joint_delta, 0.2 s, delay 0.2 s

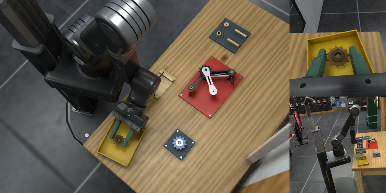R joints 25 44 137 -97 56 1, 249 -282 50, -26 -79 -56, -95 32 0, 42. Torso joints 459. Camera 494 -456 1109, -18 31 -94, 96 28 -9

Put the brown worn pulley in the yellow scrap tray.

R509557495456509562494
